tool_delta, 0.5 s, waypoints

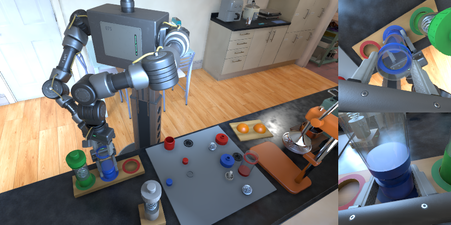R -234 794 501, 42 34 -84, -89 0 -45, 56. L -235 636 502, 0 100 0, -95 0 32, 60. Base. Camera 835, 3 65 76, 100 -5 0

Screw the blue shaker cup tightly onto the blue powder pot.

R500500500500500500490 L499499511500500496494
